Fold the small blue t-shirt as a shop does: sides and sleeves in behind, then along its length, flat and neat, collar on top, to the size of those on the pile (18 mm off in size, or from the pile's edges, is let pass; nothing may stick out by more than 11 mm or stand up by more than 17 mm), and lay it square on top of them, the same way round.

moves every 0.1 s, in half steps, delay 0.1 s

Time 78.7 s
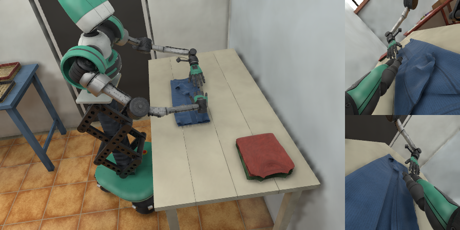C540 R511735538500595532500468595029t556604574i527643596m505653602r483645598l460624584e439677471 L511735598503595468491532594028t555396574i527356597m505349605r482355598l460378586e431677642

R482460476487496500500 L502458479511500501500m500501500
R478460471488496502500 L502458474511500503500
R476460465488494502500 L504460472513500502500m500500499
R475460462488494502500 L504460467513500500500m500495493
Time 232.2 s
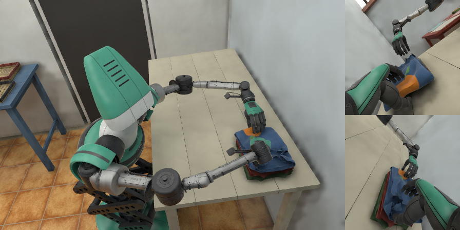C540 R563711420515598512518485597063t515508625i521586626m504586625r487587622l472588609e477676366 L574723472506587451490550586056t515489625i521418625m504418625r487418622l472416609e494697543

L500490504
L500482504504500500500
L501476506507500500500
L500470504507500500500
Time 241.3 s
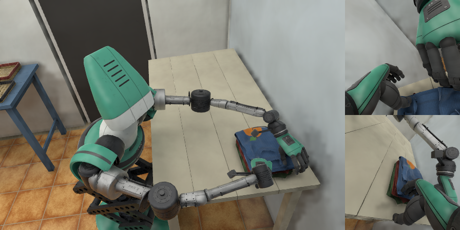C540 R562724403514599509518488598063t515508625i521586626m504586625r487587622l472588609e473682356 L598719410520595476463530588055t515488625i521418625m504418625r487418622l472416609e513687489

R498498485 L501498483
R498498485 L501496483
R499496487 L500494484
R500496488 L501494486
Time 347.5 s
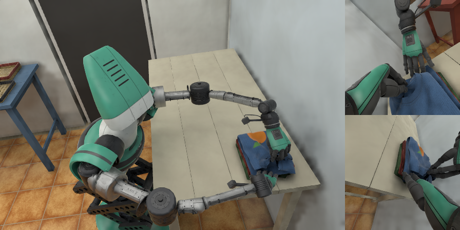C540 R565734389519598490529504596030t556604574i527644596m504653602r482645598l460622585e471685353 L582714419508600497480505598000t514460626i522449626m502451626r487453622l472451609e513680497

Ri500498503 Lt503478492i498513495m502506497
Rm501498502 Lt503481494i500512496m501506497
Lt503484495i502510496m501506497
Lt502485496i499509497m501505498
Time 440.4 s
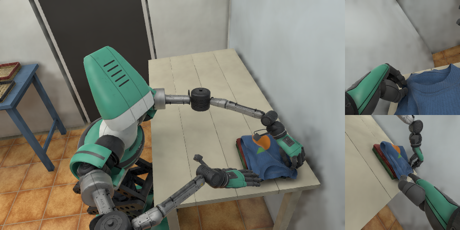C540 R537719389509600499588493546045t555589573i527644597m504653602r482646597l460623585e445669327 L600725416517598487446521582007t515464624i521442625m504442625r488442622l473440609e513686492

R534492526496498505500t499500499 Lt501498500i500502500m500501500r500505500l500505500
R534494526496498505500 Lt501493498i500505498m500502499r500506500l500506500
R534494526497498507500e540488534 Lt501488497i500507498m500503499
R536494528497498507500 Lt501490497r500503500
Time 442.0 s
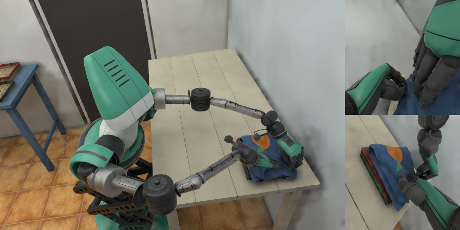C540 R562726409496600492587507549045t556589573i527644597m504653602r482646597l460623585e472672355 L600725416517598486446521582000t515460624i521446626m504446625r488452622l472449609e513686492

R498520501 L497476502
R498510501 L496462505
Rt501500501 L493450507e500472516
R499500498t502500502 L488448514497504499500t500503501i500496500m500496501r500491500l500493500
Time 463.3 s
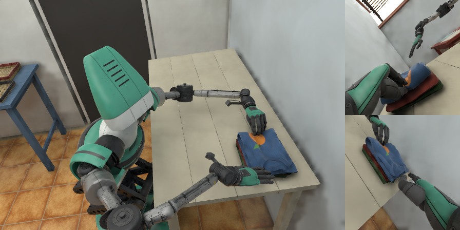C540 R547717388511599500588491546044t554589573i527644597m504653602r482646597l460623585e449669331 L576723466508572431492570571000t515462626i522447626m504448626r487453622l472451609e493708538

Rt502500501
hold
Rt499500499
Rt498500499
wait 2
Rt501500501
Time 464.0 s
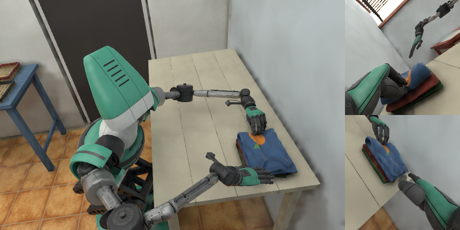C540 R547717388511599500588491546044t554589573i527644597m504653602r482646597l460623585e450669331 L576723466508572431492570571000t515462626i522447626m504448626r487453622l472451609e493708538

Rt502500501
hold
Rt499500499
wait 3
Rt501500501
Rt502500501
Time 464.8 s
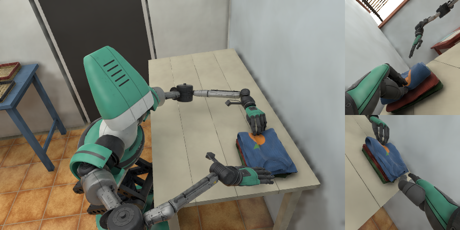C540 R547717388511599500588491546044t554589573i527644597m504653602r482646597l460623585e450669331 L576723466508572431492570571000t515462626i522447626m504448626r487453622l472451609e493708538

L499500503
Rt499500499 L498502504497500499500
L497502507496500500500
L497502507496500500500
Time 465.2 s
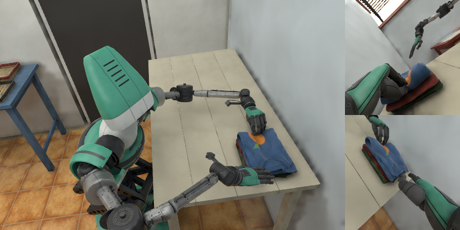C540 R547717388511599500588491546044t555589573i527644597m504653602r482646597l460623585e450669331 L576723466508571430492571570000t515462626i522447626m504448626r487453622l472451609e493708538

L499502505497500499500
Rt501500501
Rt502500501
hold
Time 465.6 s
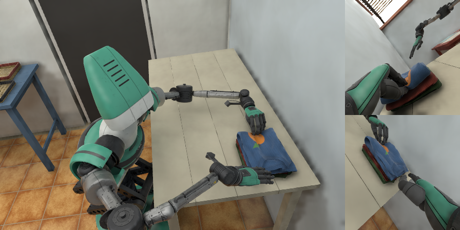C540 R547717388511599500588491546044t555589573i527644597m504653602r482646597l460623585e450669331 L576724467508570429492572569000t515462626i522447626m504448626r487453622l472451609e493708538

Rt499500499
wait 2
Rt500500501
Rt501500501
Rt502500501
Lt502480492i498510496m500503497r500496500l499496501
Rt499500499 Lt501497497i499496499m500492499r500490500l498486501
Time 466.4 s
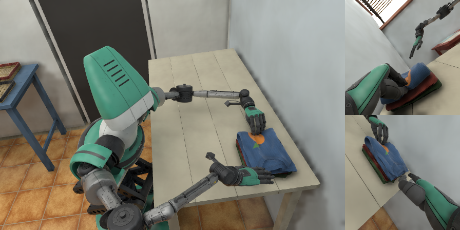C540 R547717388511599500588491546044t555589573i527644597m504653602r482646597l460623585e450669331 L576724467508570429492572569000t515462626i522447626m504448626r487453622l472451609e493708538

Rt498500499 Lt500513499i499485499m500488499r499481501l499479501
Lt500517500i500485500m501484500r500480501l501484500
Lt500517500i500486499m500488500r501488499l501492499
Rt501500501 Lt500507500i500494499r501494499l501495499
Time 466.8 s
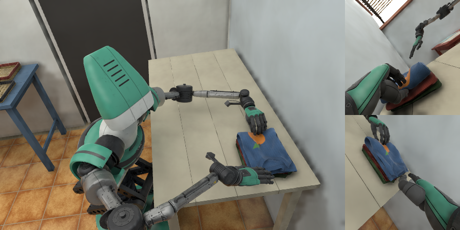C540 R547717388511599500588491546044t554589573i527644597m504653602r482646597l460623585e450669331 L576724467508570429492572569021t515471624i521434626m504436625r487435623l471432610e493708538

Rt502500501 Lt500501500i500499499l501496499
hold
Rt499500499
hold
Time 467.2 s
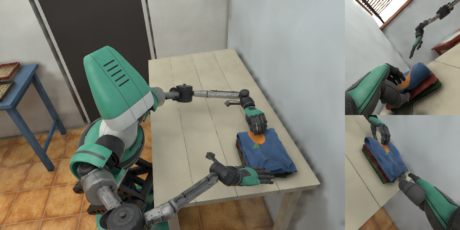C540 R547717388511599500588491546044t555589573i527644597m504653602r482646597l460623585e450669331 L576724467508570429492572569033t515477625i521429625m504429625r488429622l473427609e493708538

hold
Rt500500501 L498498501
Rt501500501 L498496508
Rt502500501 L497492518503500501500
L495486531
Rt499500499 L493480539505500501500
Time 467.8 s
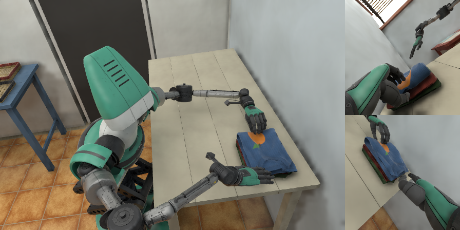C540 R547717388511599500588491546044t555589573i527644597m504653602r482646597l460623585e450669331 L575723469508570429492571570033t515477625i521429625m504429625r488429622l473427609e492708539

L492478533510496501500
L489474521514490503500
L487472510515486505500
Rt501500501 L485470507516484504500
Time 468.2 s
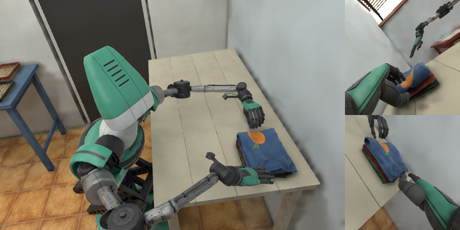C540 R547717388511599500588491546044t554589573i527644597m504653602r482646597l460623585e450669331 L574719475510575434489566574033t515477625i521429625m504429625r488429622l473427609e489704544

Rt502500501 L485470507516484504500
L484470505515484505500
Rt499500499 L484470505514486503500
L483468503515486502500
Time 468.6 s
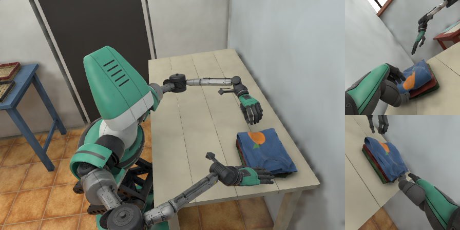C540 R547717388511599500588491546044t556589573i527644597m504653602r482646597l460623585e450669331 L571713477514582445477557579033t515477625i521429625m504429625r488429622l473427609e484697551

L484468500516486504500
Rt500500501 L483468499515486505500
Rt501500501 L486474499511488503500
Rt502500501 L489480502508492502500
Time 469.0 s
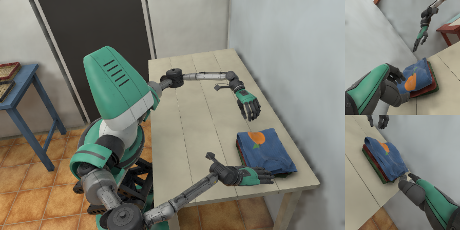C540 R547717388511599500588491546044t554589573i527644597m504653602r482646597l460623585e450669331 L568707478517588456468547582033t515477625i521429625m504429625r488429622l473427609e481692555

hold
Rt499500499 L498496501
L500500500
hold
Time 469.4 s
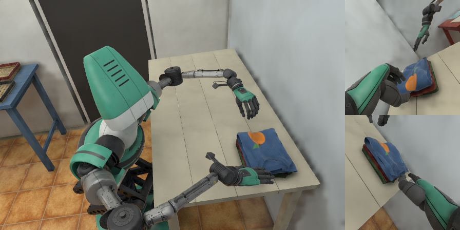C540 R547717388511599500588491546044t554589572i527644597m504653602r482646597l460623585e450669331 L566705478517590460464544583033t515477625i521429625m504429625r488429622l473427609e480690556

hold
Rt501500501 L500498500500498500500t509495500i500492501m500498501r500499500
Rt502500502 Lt535480495i502469498m500484504r499490501l499497500
Rt501500501 Lt550460481i504445485m500455500r498466500l496487499
Rt499500499 Lt541444464i505442474m500437488r497450492l491471492
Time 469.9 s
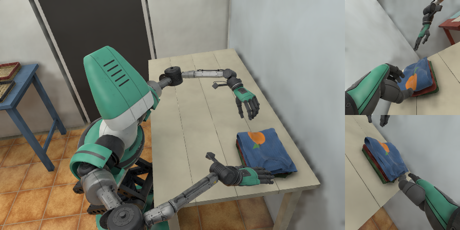C540 R547717388511599500588491546044t556589574i527644597m504653602r482646597l460623585e450669331 L567704478517590460464544582038t539466623i522408625m504418629r487423623l472425609e480690556

Rt498499499 Lt508439456i503464479m501439474r496442477l489459481
Lt490457467r497465481l492467480
Lt487478484i501493492
Rt501500501 Lt493492494m500495494r499493492l499493492
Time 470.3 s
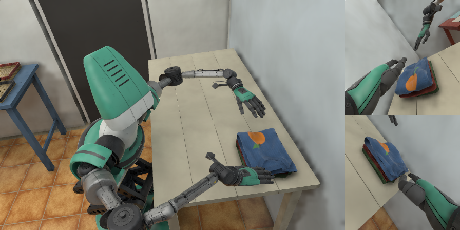C540 R547717388511599500588491546045t554589573i527644597m504653602r482646597l460623585e450669331 L567704478517590460464544582030t561401577i526361602m504350605r483362604l461382590e480690556

Rt502500501 Lt496497499r500494494
L499502498500498500500
Rt499500499 L500504496500494500500
Rt498500499 L501506490500488500500t497499500
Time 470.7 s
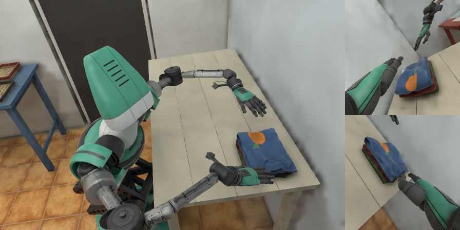C540 R547717388511599500588491546045t556589574i527644597m504653602r482646597l460623585e450669331 L567705478518590460463544582030t557396574i527357596m504347602r482355598l460378585e480690556

L502510487499480498500t496498500
L504514484499474498500t497499500
Rt501500501 L506516482499470498500t501500500
Rt502500501 L506516480499468498500
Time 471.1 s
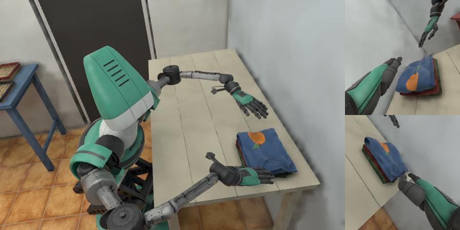C540 R547717388511599500588491546045t554589573i527644597m504653602r482646597l460623585e450669331 L568707475524590463451544575028t553395574i527357596m504347601r483355598l460378585e477688558

L506518480498466497500
Rt499500499 L506518480498466497500t501501500
Rt498500499 L505520478499466498500
L507520477499466498500
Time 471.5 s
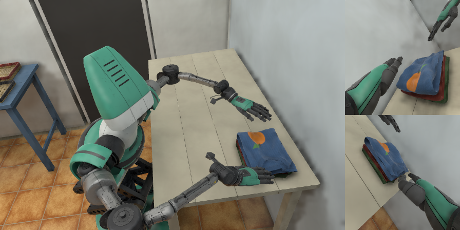C540 R547717388511599500588491546045t554589573i527644597m504653602r482646597l460623585e450669331 L570712470535589470433546559029t555396574i527357596m504347601r483355598l460378585e477688558

L509522480499466498500
Rt501500501 L509520480498466497500
Rt502500501 L510518482500466496500t500499500
L510520482500466496500
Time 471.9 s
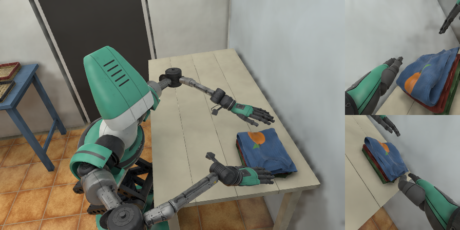C540 R547717388511599500588491546045t554589573i527644597m504653602r482646597l460623585e450669331 L571716467541588477423547543030t556397574i527357596m504347601r483355598l460378585e480692556

Rt499500499 L512522481500468496500
L512522481501468497500e532534464
L510522482501468497500e533534461
L510522482501468497500e532536457
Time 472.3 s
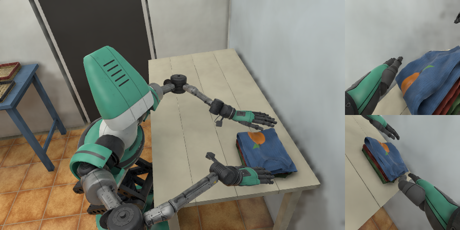C540 R547717388511599500588491546045t554589573i527644597m504653602r482646597l460623585e450669331 L574721464547587487416549523029t556396574i527357596m504347601r483355598l460378585e485699550

Rt501500501 L510524482501468497500
Rt502500501 L511520484500472496500
L508520486501476497500
R498500501t499500499 L505514490502482499500
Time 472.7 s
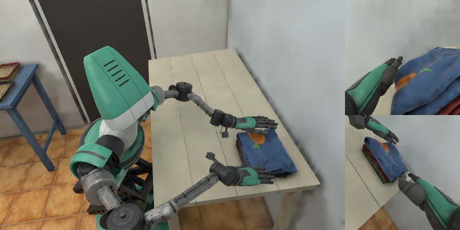C540 R547717388511599500588491546045t555589573i527644597m504653602r482646597l460623585e450669331 L577725461551586497414551504029t556396574i527357596m504347601r483355598l460378585e492707540

Rt498500499 L505508492502488499500
L503504498499494498500
Rt500500501
Rt501500501 L500500500500500500500
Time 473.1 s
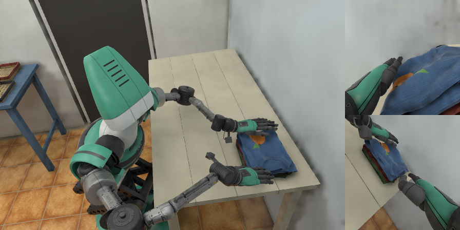C540 R547717388511599500588491546045t553589573i527644597m504653602r482646597l460623585e450669331 L578727460551586501414551498029t556396574i527357596m504347601r483355598l460378585e494710535

Rt502500501
hold
Rt499500499 Le508480505
Le513458511
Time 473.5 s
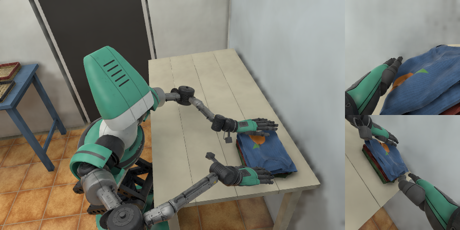C540 R547717388511599500588491546045t555589574i527644597m504653602r482646597l460623585e450669331 L578727459551586501414551498029t556396574i527357596m504347601r483355598l460378585e494710535

Le513446511
Le512446509
Rt501500501 Le513446506
Rt502500501 L498500501e512450504
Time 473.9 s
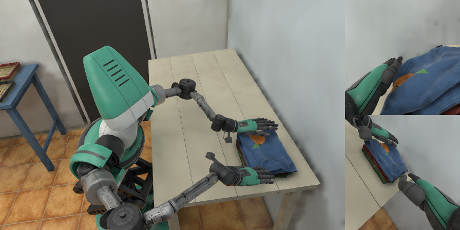C540 R547717388511599500588491546045t554589573i527644597m504653602r482646597l460623585e449669331 L578727459552586501414552498029t556396574i527357596m504347601r483355598l460378585e497700537

Le510450501
Rt499500499 Le509450499
Rt498500499 Le508450498
Le509450495
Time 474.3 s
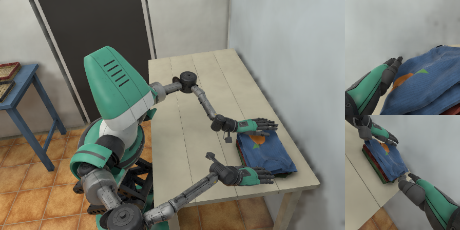C540 R547717388511599500588491546045t554589573i527644597m504653602r482646597l460623585e450669331 L577727459551586501414551498029t556396574i527357596m504347601r483355598l460378585e499690538

Rt500500501 L501498502e507450493
Rt501500501 Le507450489
Rt502500501 Le506448487
Le504458488
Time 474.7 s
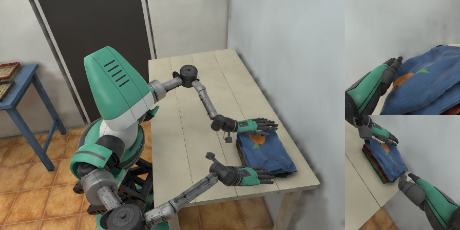C540 R547717388511599500588491546045t554589573i527644597m504653602r482646597l460623585e450669331 L578727459551586501414551498029t556396574i527357596m504347601r483355598l460378585e500680536

Rt499500499
hold
hold
hold
Rt501500501 L498506501
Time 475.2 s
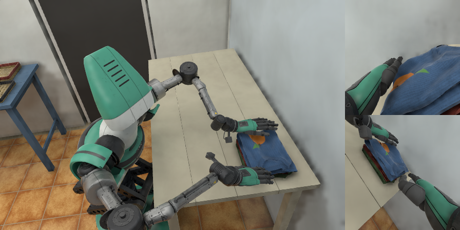C540 R547717388511599500588491546045t554589573i527644597m504653602r482646597l460623585e450669331 L578727459551586501414551498029t556396574i527357596m504347601r483355598l460378585e501674535

Rt502500501 L498512501
L500518500
Rt499500499 L500518500
L500518500
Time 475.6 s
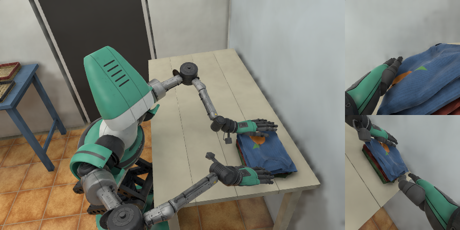C540 R547717388511599500588491546045t555589574i527644597m504653602r482646597l460623585e450669331 L577730459551586501414551498029t556396574i527357596m504347601r483355598l460378585e501675535

L500516500
L500510500
Rt501500501
Rt502500502
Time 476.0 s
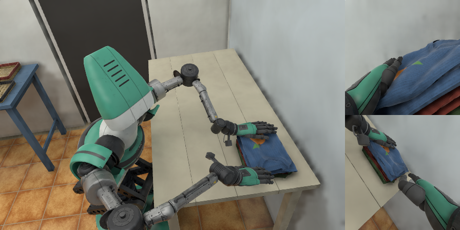C540 R547717388511599500588491546045t554589572i527644597m504653602r482646597l460623585e450669331 L578733459551586501414551498029t556396574i527357596m504347601r483355598l460378585e502677534

Rt502500501
Rt499500499 L498500501
Rt498500499 L498504501
L500508500
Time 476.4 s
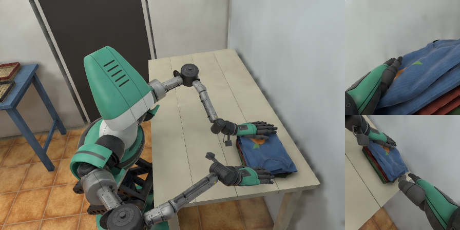C540 R547717388511599500588491546045t555589573i527644597m504653602r482646597l460623585e450669331 L578733459551586501414551498029t556396574i527357596m504347601r483355598l460378585e501677534

Rt500500501 L500512500
Rt501500501 L500516500e505500490
Rt502500501 L498518501
L499516498
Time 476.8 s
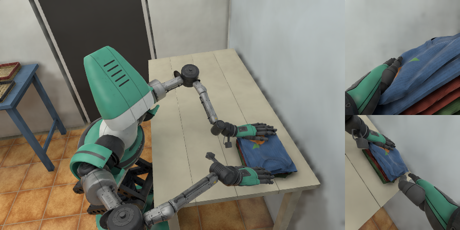C540 R547717388511599500588491546045t554589574i527644597m504653602r482646597l460623585e450669331 L578736459551586501414551498029t556396574i527357596m504347601r483355598l460378585e502677534

Rt499500499 L498518501
L500518500
L500516500
L500512500
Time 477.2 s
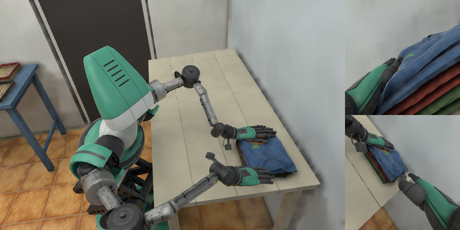C540 R547717388511599500588491546045t554589573i527644597m504653602r482646597l460623585e450669331 L578740459551586501414551498029t556396574i527357596m504347601r483355598l460378585e503679533

Rt501500501
Rt502500501
Lt499500501
Rt499500499
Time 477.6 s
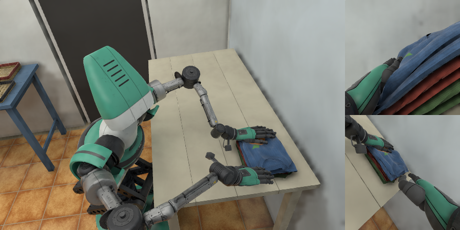C540 R547717388511599500588491546045t556589574i527644597m504653602r482646597l460623585e450669331 L578741459551586501414551498029t556396574i527357596m504347601r483355598l460378585e503679532

hold
Lt501501500
hold
Rt501500501 L500504500t501500500
Rt502500501 L500510500
L500512500
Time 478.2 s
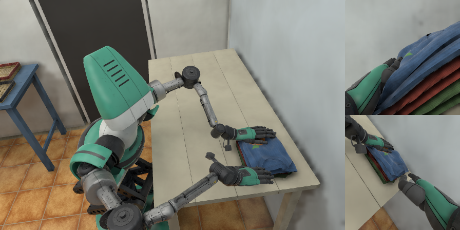C540 R547717388511599500588491546045t554589573i527644597m504653602r482646597l460623585e450669331 L578741459551586501414551498030t556396574i527357596m504347601r483355598l460378585e503680532

Rt499500499 L500512500t499500500i500500501
L500514500
L500514500
hold
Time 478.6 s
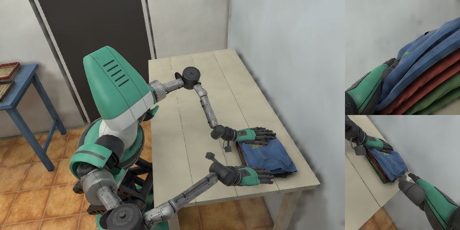C540 R547717388511599500588491546044t554589573i527644597m504653602r482646597l460623585e450669331 L578743459551586501414551498030t555396574i527356596m504347601r483355597l460378585e503680532

Rt501500501 L498508501
Rt502500501 Li500501502
hold
Rt499500499 Lt501500501
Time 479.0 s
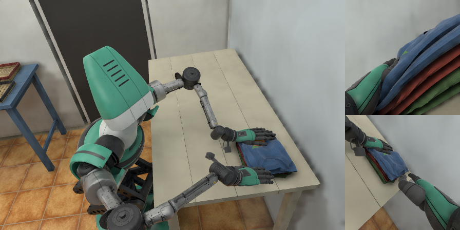C540 R547717388511599500588491546044t555589573i527644597m504653602r482646597l460623585e450669331 L577744459551586501414551498030t555396574i527356596m504347601r483355597l460378585e503681532

Li500501501r499500500
Rt499500500 Lt501500501i500502501
Li500501500
Rt501500501 Li500501501
